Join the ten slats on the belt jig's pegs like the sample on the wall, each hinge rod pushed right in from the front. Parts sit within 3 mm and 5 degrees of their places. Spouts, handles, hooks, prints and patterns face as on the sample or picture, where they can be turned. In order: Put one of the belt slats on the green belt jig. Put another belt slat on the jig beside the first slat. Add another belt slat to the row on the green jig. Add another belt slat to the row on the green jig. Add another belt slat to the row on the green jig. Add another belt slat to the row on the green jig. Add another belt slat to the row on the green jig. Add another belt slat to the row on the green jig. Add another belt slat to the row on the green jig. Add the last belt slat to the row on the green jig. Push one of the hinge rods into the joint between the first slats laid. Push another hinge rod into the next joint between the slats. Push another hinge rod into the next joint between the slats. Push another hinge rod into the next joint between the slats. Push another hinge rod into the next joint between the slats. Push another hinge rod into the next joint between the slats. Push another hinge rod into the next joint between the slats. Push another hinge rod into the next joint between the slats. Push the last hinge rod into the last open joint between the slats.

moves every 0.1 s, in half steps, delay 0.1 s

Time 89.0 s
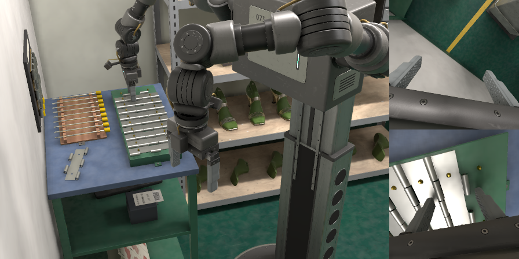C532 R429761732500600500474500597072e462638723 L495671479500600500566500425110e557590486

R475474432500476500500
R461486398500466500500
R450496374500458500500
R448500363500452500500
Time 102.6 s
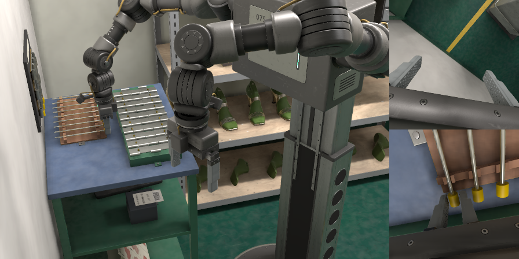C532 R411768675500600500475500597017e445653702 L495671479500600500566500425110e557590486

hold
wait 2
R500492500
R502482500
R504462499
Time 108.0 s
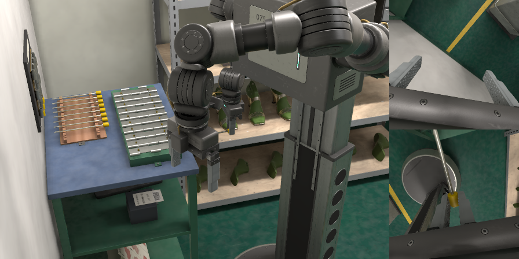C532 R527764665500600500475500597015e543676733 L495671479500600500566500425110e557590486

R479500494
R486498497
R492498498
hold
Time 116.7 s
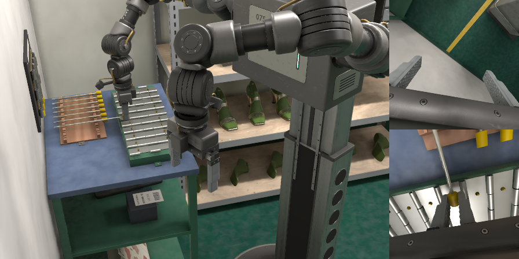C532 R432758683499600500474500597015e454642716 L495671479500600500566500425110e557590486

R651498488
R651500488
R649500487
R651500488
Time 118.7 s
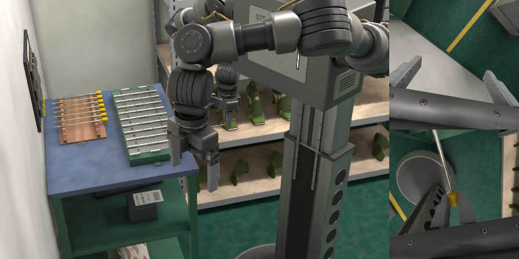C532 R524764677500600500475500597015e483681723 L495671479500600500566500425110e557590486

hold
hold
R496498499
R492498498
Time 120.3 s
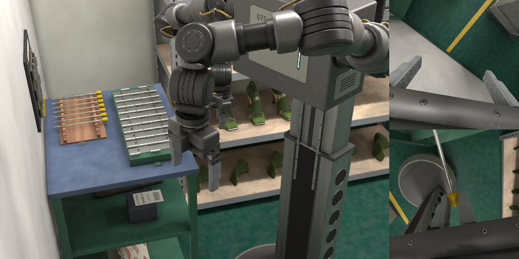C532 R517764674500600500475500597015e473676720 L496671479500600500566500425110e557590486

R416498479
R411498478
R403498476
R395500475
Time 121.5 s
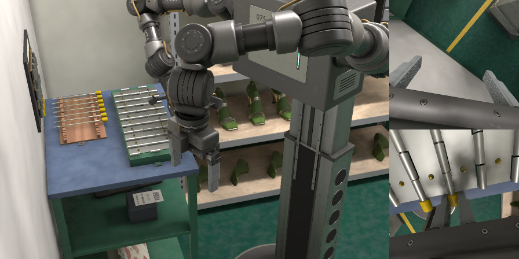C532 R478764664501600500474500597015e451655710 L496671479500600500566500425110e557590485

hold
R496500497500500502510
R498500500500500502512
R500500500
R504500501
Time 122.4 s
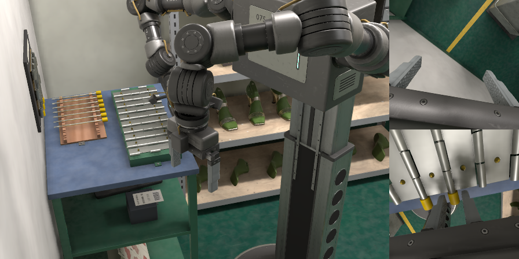C532 R478763664500600500474500597027e452655710 L495671479500600500566500425110e557590485

R449472520
R416486534
R388496549
R371498556
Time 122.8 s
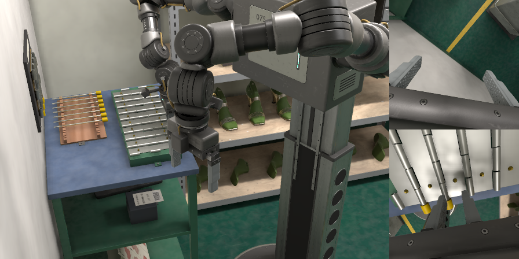C532 R469758668500600500474500597027e454647715 L495671479500600500566500425110e557590485

R364498558
R360498558
R362500556
R362500556
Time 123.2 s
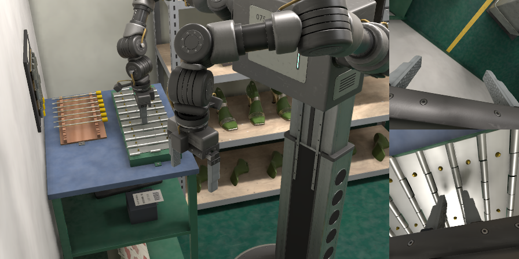C532 R439757681500600499474501597027e456641717 L495671479500600500566500425110e557590486

R365500554
R373500554
R400506543
R429512531
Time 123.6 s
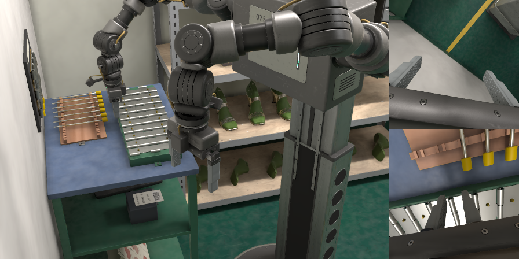C532 R416757690500600499474501597027e453644714 L495671479500600500566500425110e557590485

R464514515e484516478
R487510505e487506485
hold
R500502502
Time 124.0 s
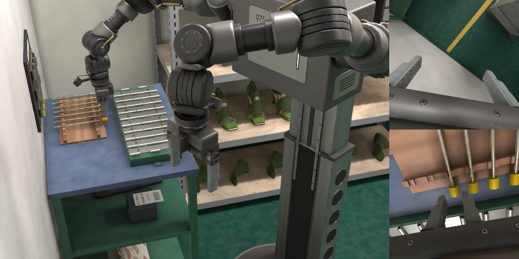C532 R406760694500600499474501597027e449648709 L495671479500600500566500425110e557590486

hold
hold
hold
R502504500
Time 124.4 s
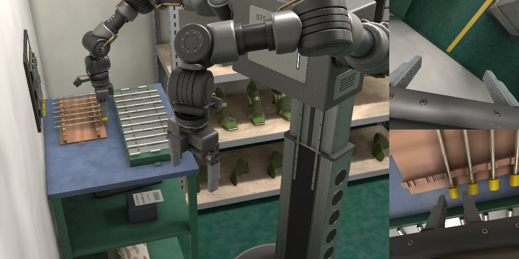C532 R406760694500600500474500597027e449648709 L495671479500600500566500425110e557590485

R502508500
R502520500
R500530500
R500534498
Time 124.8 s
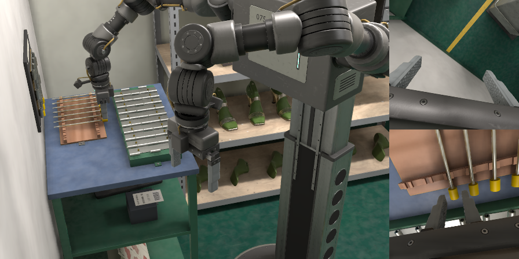C532 R406763694500600500474500597027e449649708 L495671479500600500566500425110e557590485

R500526498
R500516500
hold
hold
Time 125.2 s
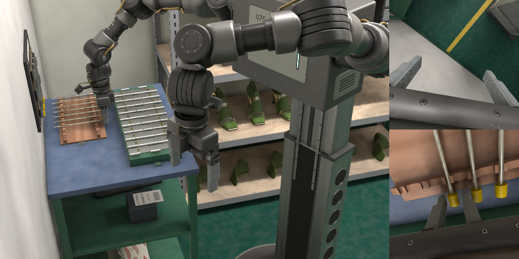C532 R406768694500600500474500597027e447652706 L495671479500600500566500425110e557590485

hold
R500500500500500500480
hold
hold
hold
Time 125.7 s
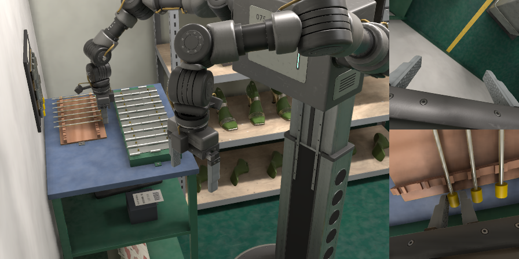C532 R406768694500600500474500597017e447652706 L495671479500600500566500425110e557590485

hold
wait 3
R500492500
R502480500
R504462499
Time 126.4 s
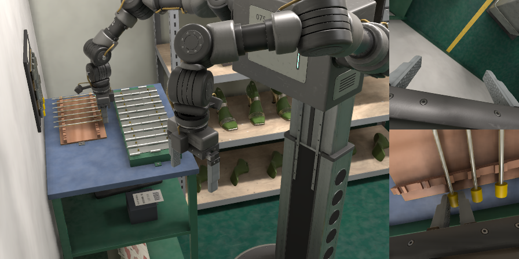C532 R406767694500600500474500597015e447652706 L495671479500600500566500425110e557590485

R515450499
R541456498
R572472496
R607490493
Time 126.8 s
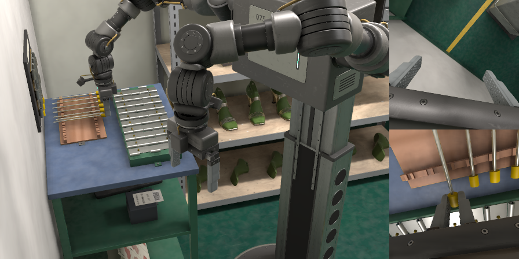C532 R411759694500600500474500597015e450646711 L495671479500600500566500425110e557590486

R632496492
R651500491
R655500492
R655500490
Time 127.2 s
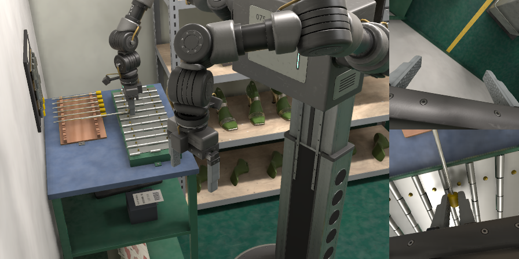C532 R437758693499600500474500597015e458638720 L495671479500600500566500425110e557590486

R653498490
R649498491
R649500491
R651502491
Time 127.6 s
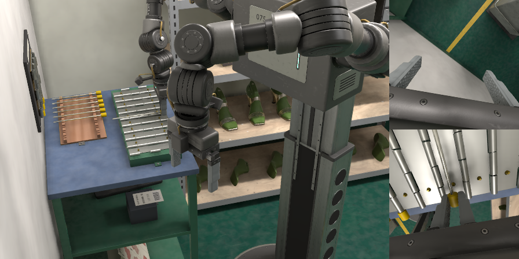C532 R471758691500600500474500597015e462634724 L495671479500600500566500425110e557590486

R649500491
R637500491
R620500491
R610502491
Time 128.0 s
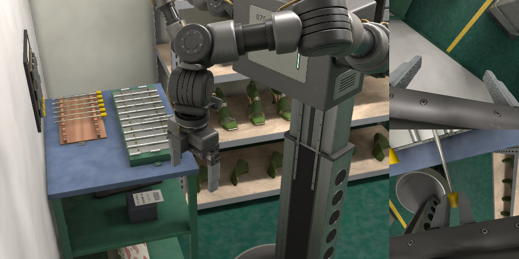C532 R496758689500600500474500597015e461640722 L495671479500600500566500425110e557590485

R607502493
R603506494e551638498
R578518499e560610504
R549530500e550572504
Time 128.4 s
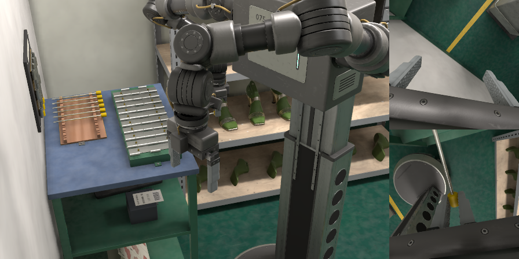C532 R517759688501600500474500597015e464663720 L495671479500600500566500425110e557590485

R521532498e525540499
R505522497e509518498
R498512498
hold
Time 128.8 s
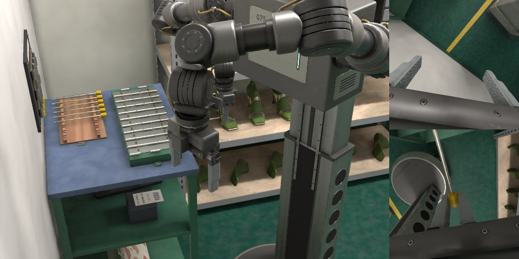C532 R522764689500600500474500597015e471673720 L495671479500600500566500425110e557590486

hold
hold
hold
R496498499
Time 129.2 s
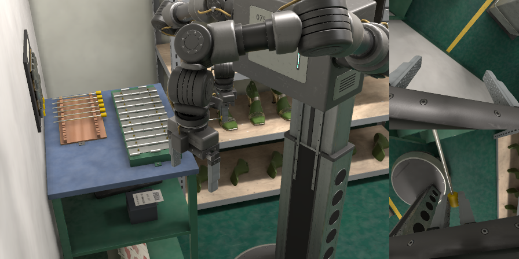C532 R522764688500600500474500597015e471673720 L495671479500600500566500425110e557590486

R492498500
R484500497
R480500496
R483500494
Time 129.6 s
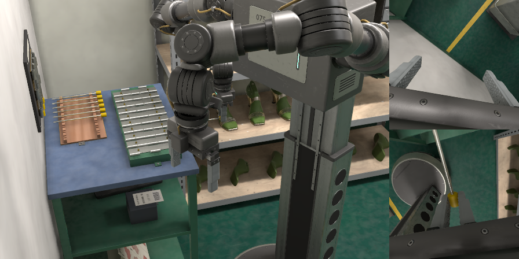C532 R519764688500600500474500597015e469671720 L495671479500600500566500425110e557590486

R488498498
hold
hold
hold
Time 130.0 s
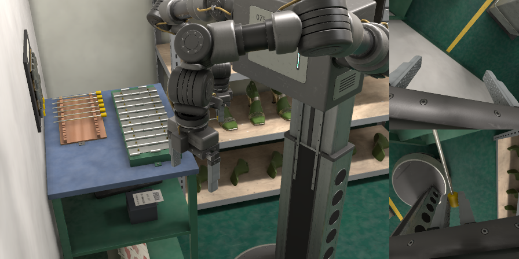C532 R518764688500600500475500597015e467669719 L495671479500600500566500425110e557590486

R492500498
R483500494
R460500488
R435500481
R411500474
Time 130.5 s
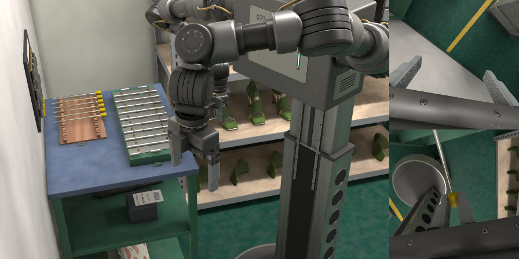C532 R515764687500600500474500597015e465666719 L496671479500600500566500425110e557590486

R398500471
R391500472
R389500472
R393500472
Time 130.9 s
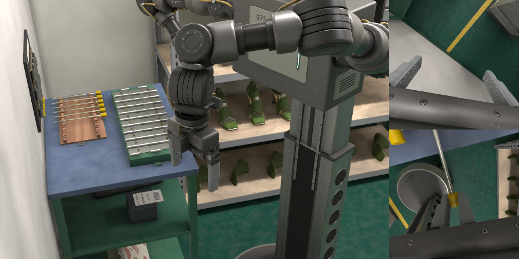C532 R495764681500600500475500597015e458650718 L495671479500600500566500425110e557590486

R401500474
R416500479
R438500483
R461500490
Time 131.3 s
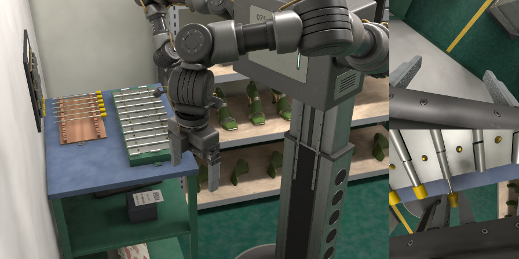C532 R480764677501600500474500597015e456647717 L496671479500600500566500425110e557590486

R477500493
hold
hold
hold
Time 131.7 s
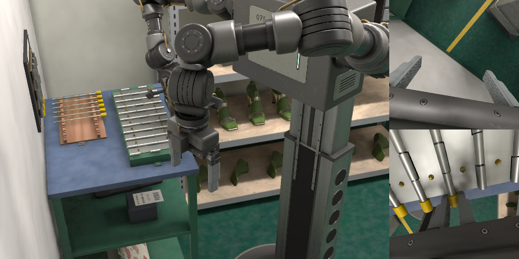C532 R475764676501600500474500597015e456647717 L496671479500600500566500425110e557590486

hold
R496500497500502502510
R500500500500502502512
hold
R504498501
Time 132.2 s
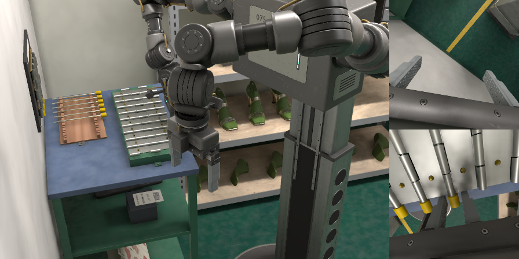C532 R475764676500600500475500597027e456647717 L495671479500600500566500425110e557590486

R504492501
R504484501
R495472503
R482464509
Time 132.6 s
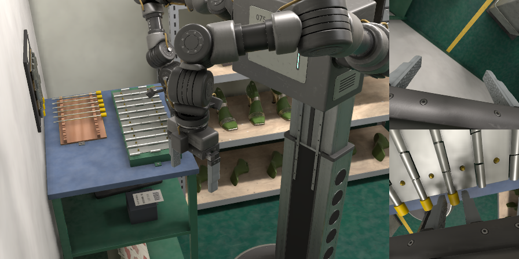C532 R475763676500600500475500597027e456646717 L495671479500600500566500425110e557590486

R449472520
R416486532
R385496544
R369500551500498500500
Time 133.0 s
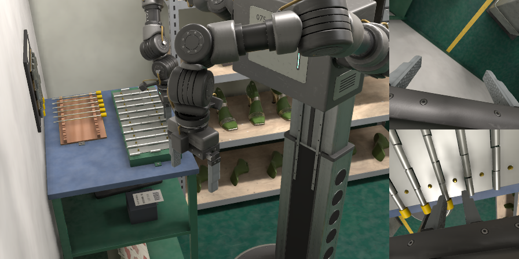C532 R466758680500600500475500597027e459639720 L496671479500600500566500425110e557590486

R361500554
R359500553
R361498554
R363500554
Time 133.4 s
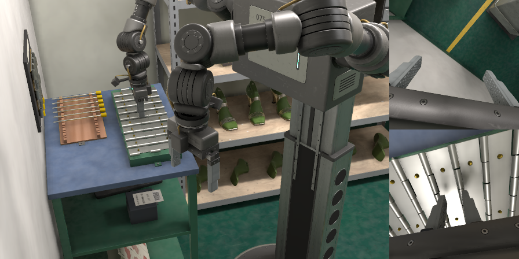C532 R439758690500600499474501597027e459637721 L495671479500600500566500425110e557590486

R367500551
R376502549
R405506538
R438512524e470532465
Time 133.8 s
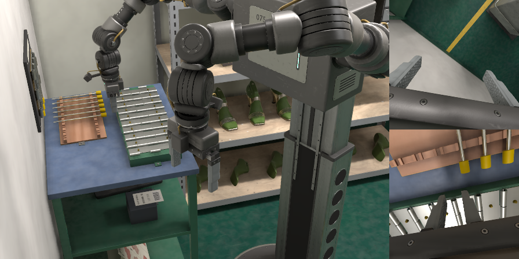C532 R412758700500600499474501597027e453644715 L495671479500600500566500425110e557590486

R469514512e480520476
R487510504e489508485
hold
hold
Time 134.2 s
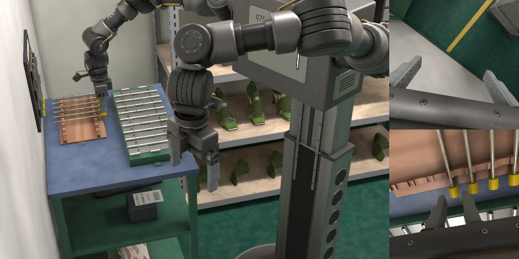C532 R404760703500600499474501597027e449648710 L495671479500600500566500425110e557590485

hold
hold
R502504500
R502508500
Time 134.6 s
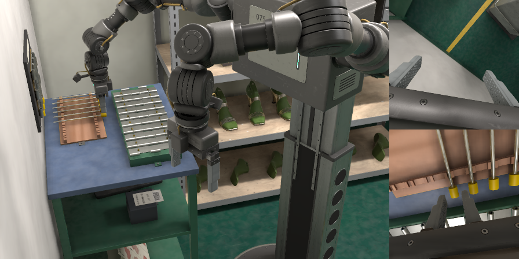C532 R404760703500600500474500597027e449648710 L495671479500600500566500425110e557590485

R502520500
R500530500
R500532500
R500528498
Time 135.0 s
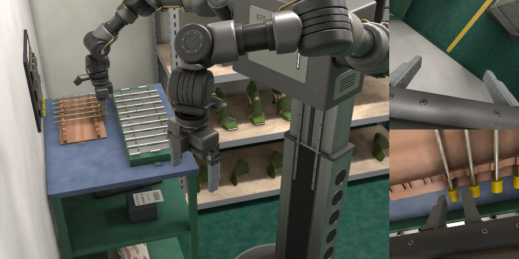C532 R404765703500600500474500597027e449650708 L495671479500600500566500425110e557590485

R500516500
hold
R500500500
hold
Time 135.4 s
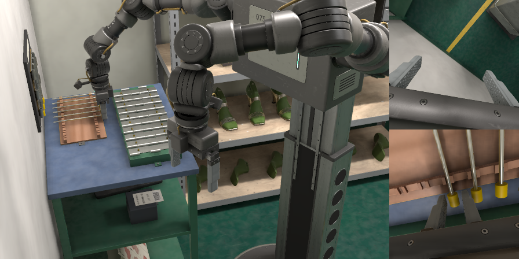C532 R404768703500600500474500597027e448653706 L495671479500600500566500425110e557590485

R500500500500500500480
R500500500
hold
hold
hold
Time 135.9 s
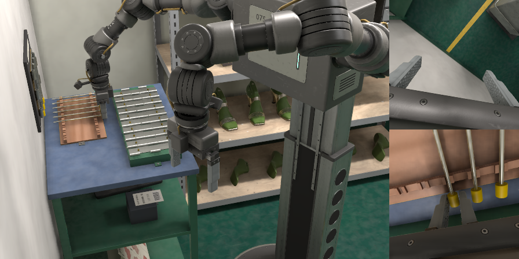C532 R404768703500600500474500597016e448653706 L495671479500600500566500425110e557590485

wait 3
R500490500
R502480500
R504462499
R513452498
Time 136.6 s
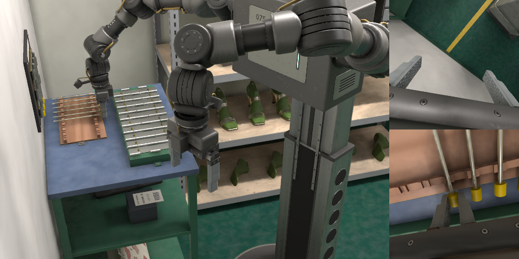C532 R404765703500600500474500597015e449650708 L495671479500600500566500425110e557590485

R539456500
R574472498
R611488498
R635496497
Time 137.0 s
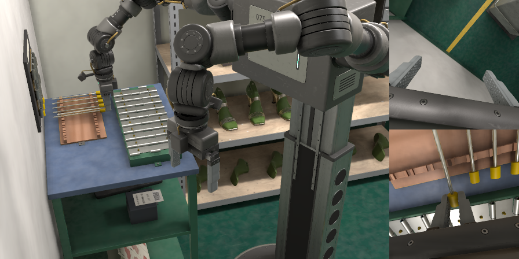C532 R414758703499600500474500597015e455641717 L495671479500600500566500425110e557590486

R648498495
R652498494
R653500492
R653500492
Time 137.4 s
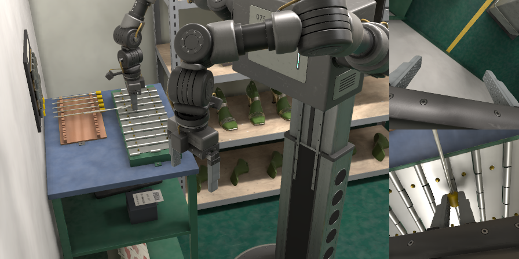C532 R439758703499600500474500597015e462634723 L495671479500600500566500425110e557590486

R653500492
R652500494e514494511
R652500494
R648500493
